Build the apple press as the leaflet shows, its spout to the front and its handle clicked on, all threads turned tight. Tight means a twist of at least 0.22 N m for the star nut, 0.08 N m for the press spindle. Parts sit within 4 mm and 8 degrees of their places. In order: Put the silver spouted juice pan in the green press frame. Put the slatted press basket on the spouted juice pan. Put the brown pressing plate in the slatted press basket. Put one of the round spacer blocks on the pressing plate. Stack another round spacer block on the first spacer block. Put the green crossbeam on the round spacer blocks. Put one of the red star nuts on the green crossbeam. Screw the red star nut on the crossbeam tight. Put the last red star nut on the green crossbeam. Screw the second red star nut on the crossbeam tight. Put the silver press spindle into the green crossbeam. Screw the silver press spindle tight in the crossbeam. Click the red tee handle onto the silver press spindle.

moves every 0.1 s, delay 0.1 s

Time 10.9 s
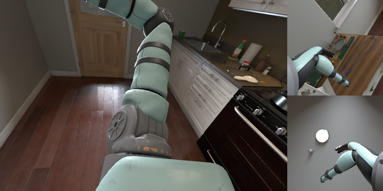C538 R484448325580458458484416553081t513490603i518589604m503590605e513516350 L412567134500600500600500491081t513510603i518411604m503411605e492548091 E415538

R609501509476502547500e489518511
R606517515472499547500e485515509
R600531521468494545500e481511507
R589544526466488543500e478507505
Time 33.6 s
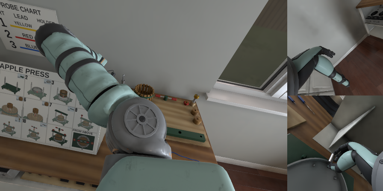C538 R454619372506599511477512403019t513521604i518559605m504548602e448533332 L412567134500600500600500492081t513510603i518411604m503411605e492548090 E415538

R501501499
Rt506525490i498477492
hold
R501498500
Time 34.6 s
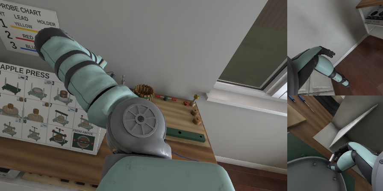C538 R454621372506599511478512403019t513522604i516559605m503548602e447535331 L412567134500600500600500491081t513510603i518411604m503411605e492548090 E415538

R503499500501496500500t505525491i501478493
R503499500501498500500e495508497
hold
hold
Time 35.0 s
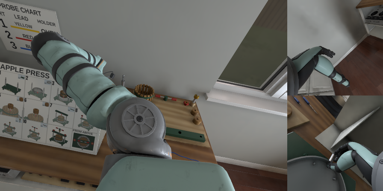C538 R455621372506599511484512402019t515522604i517559605m504548602e445537330 L412567134500600500600500491081t513510603i518411604m503411605e492548091 E415538

Rt503525491
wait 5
R501499500500500500500t501513496i500488497
Rt501500500i500499500
Rt500499500i500501500m500501500
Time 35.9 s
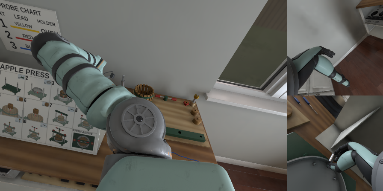C538 R455621372506599511483512402019t514521604i517559605m504548602e445537330 L412567134500600500600500491081t513510603i518411604m503411605e492548091 E415538

Rt500499500i500502500m500502500
R500500500t500499499i500503500m500503500
Rt500498499i500503500m500504500
Rt500492500i500509500m500512502
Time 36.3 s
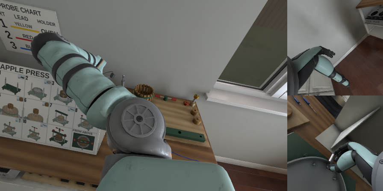C538 R455621372506599511483512402024t514519604i517561605m503550602e445537330 L412567134500600500600500491081t513510603i518411604m503411605e492548091 E415538

R501499500t499489500i500513500m500516503
Rt499492501i500512500m500515503
Ri500503500
Rt499500500i500497500m500505501
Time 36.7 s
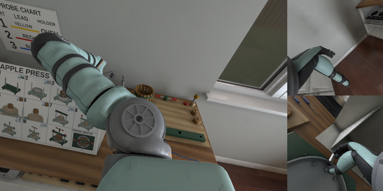C538 R455621372506599511483512402048t513509604i517574605m503565605e445537330 L412567134500600500600500491081t513510603i518411604m503411605e492548091 E415538

Ri500494500
hold
hold
R501483499e497495495
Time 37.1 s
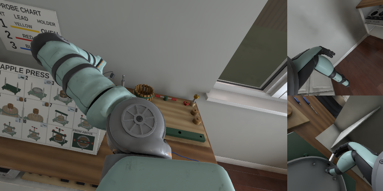C538 R455621372506599511483512402046t513510604i517569605m503569605e445537330 L412567134500600500600500491081t513510603i518411604m503411605e492548091 E415538

R503469498t500503500i501497500m500497500e497486492
R510470493499506501500t500505500i500495500m500495500e501479493
R518476489498513502500i500495500m500495500e505480499
R523482486497516502500t500504500i500495500m500495500e508480500
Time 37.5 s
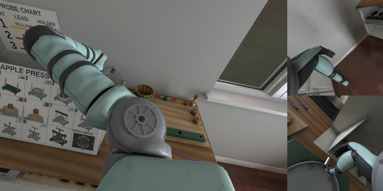C538 R457612371506599511480512403042t513512604i518566605m503566605e445532327 L412568134500600500600500491081t513510603i518411604m503411605e492548091 E415538

R525486485497516502500t500504500i500495500m500495500e508482501
R525488484497517503500
R525488484497517503500t500501500i500499500m500499500
R525488485497517502500t500507499i500495499m500497499
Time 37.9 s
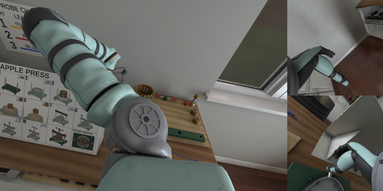C538 R468604363503600505452506412031t513517604i518560605m503560605e449521328 L412567134500600500600500492081t513510603i518411604m503411605e492548091 E415538

R526489486497517502500t500501500i500499500m500499500
R527490489497517503500t500505499i500496499m500497499
R527490493497517503500t500499500i500502500m500501500
R527491498497517502500
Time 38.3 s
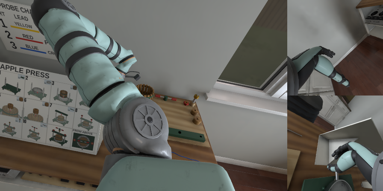C538 R479600357500600501430500428025t513520604i518557605m503558605e456516332 L412567134500600500600500491081t513510603i518411604m503411605e492548091 E415538

R527493501497518502500t500498501
R526494504498517503500
R524495507499517503500
R522496508500517503500
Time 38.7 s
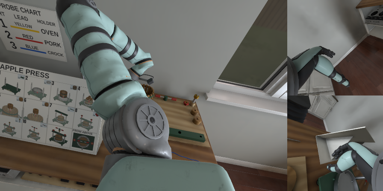C538 R491597358495600498414495450028t513519604i518559605m503560605e467513339 L412567134500600500600500491081t513510603i518411604m503411605e492548091 E415538

R521497510500517504500
R521497512500518504500
R522498514500518503500
R522499516500517503500
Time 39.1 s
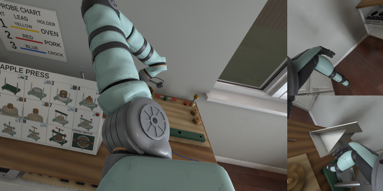C538 R500596363489599500404490475028t513519605i518560605m503560605e478513345 L412567134500600500600500491081t513510603i518411604m503411605e492548091 E415538

R522499517501517504500
R522499519501517504500
R522500521501517503500
R522500522501518503500
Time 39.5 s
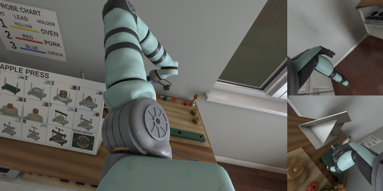C538 R509596372484599503401484502028t513519605i518560605m503560605e489514349 L412567134500600500600500491081t513510603i518411604m503411605e492548091 E415538

R522500523501518504500
R522500523501517504500
R522500523501517503500
R522500523501518503500
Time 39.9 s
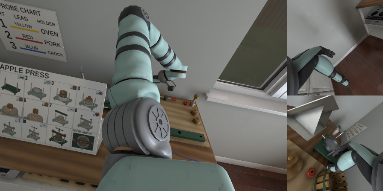C538 R518597382480598508406479528028t513519605i518560605m503560605e498518352 L412567134500600500600500491081t513510603i518411604m503411605e492548091 E415538

R522500523501518503500
R521501521501518504500
R518505519501517504500
R513512514501511502500
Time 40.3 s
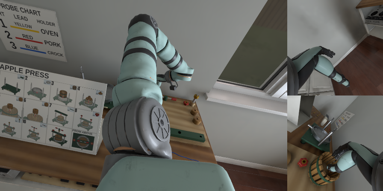C538 R527598392477596514419473552028t513519605i518560605m503560605e505522354 L412567134500600500600500491081t513510603i518411604m503411605e491548091 E415538

R508517508501505500500
R504511503
hold
hold
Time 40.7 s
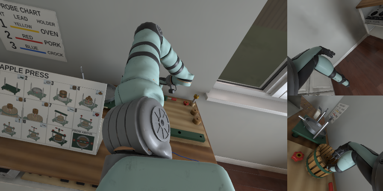C539 R530604395478596516423472557028t513519605i518560605m503560605e507525355 L412567134500600500600500491081t513510603i518411604m503411605e491548090 E415538

hold
R501499500
R501499500
hold
hold
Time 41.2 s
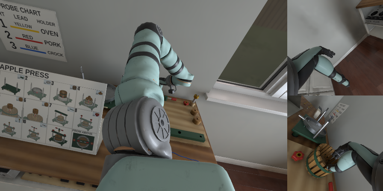C538 R530604395478596517423472557028t513519605i518560605m503560605e507525355 L412567134500600500600500491081t513510603i518411604m503411605e491548091 E415538

R502509500
R503519500
R502521500
R501521499500501500500
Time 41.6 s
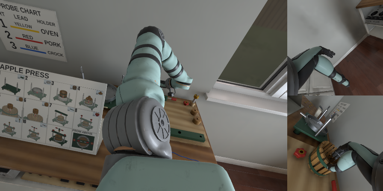C538 R531611396478596516423472557028t513519605i518560605m503560605e511528356 L412567134500600500600500491081t513510603i518411604m503411605e491548091 E415538

R501521499
R501520499
R500518500
R501516500
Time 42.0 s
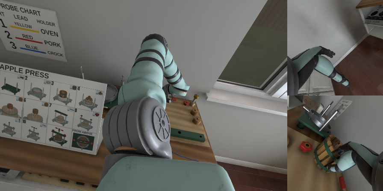C538 R531621396478596517423472558028t513519605i518560605m503560605e515534357 L412567134500600500600500491081t513510603i518411604m503411605e491548091 E415538

R501509499
hold
hold
hold
Rt500506500i500496500m500496500
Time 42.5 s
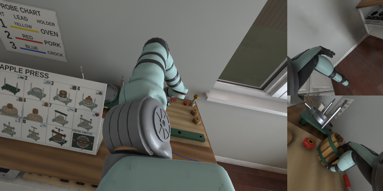C538 R531623395478596517423473558028t513519605i518560605m503560605e516535357 L412567134500600500600500491081t513510603i518411604m503411605e491548091 E415538

R501499500
Rt500506500m500496500
Rt500505500i500496500m500496500
Rt500505500i500496500m500496500
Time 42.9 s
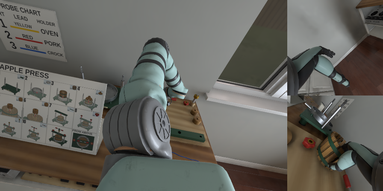C538 R531623396478596517423473558019t513524605i518556605m503556605e516535357 L412567134500600500600500491081t513510603i518411604m503411605e491548091 E415538

Rt500505500m500496500
Rt500500499i500496500m500495500
Rt500499499i500496500m500495500
Ri500496500m500495500
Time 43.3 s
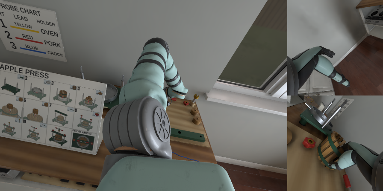C538 R531623396478596517423473558011t513527604i518551605m503550605e516535357 L412567134500600500600500491081t513510603i518411604m503411605e491548091 E415538

Ri500496500m500495500
Rt500499500i500496500m500501500
Ri500496500
Ri500499500m500498499
Rt500507498i500496498m500495498
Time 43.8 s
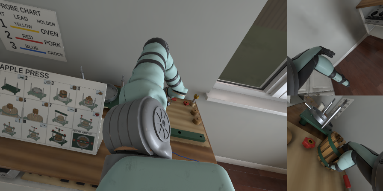C538 R531623396478596517423473558010t513525604i518547606m503549605e516535357 L412567134500600500600500491081t513510603i518411604m503411605e491548091 E415538

Rt501514496i499492496m500493498
Rt502518494i499490495m500493497
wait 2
R500484500t501516495m501493497
R500468500
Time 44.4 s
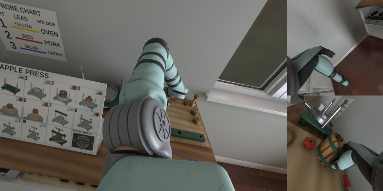C538 R531623395478596516423473558006t513527604i517546604m503547605e515533356 L412567134500600500600500491081t513510603i518411604m503411605e491548090 E415538

R500456499
R501447498
R499445498
R495446499
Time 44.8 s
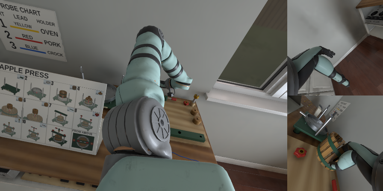C539 R531603395479596517423473558006t513527604i517545604m504547605e505523354 L412567134500600500600500492081t513510603i518411604m503411605e491548090 E415538

R489447498
R483450497
R475454496500499501500
R468458495
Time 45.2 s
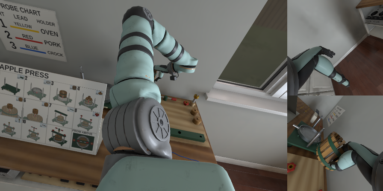C539 R524581394479596517423473558006t513527604i517545604m504547605e493512349 L412567134500600500600500492081t513510603i518411604m503411605e491548090 E415538

R461465493
R456473493
R453481493
R451488492500499501500
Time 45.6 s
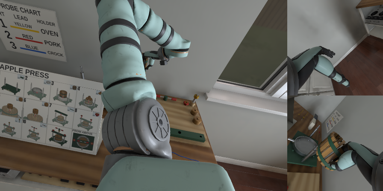C538 R506567392479596517423473558006t513527604i517545604m504547605e476504338 L412567134500600500600500492081t513510603i518411604m503411605e492548091 E415538

R449494492
R449500492
R452509493500499501500
R457517493
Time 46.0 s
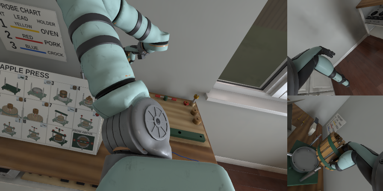C538 R483567389479596516422473557006t513527604i517545604m504547605e460504326 L412567134500600500600500492081t513510603i518411604m503411605e492548091 E415538

R469526495
R481533497
R491538499t501516494i500492497m500492496
R498540500
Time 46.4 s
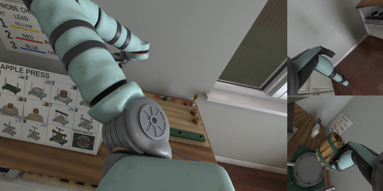C538 R470581387479596516422473557006t513527604i517545604m504547605e454511326 L412567134500600500600500491081t513510603i518411604m503411605e492548091 E415538

R501540500
R501539499e506517518
R501532499e506514515
R501522499e503512510
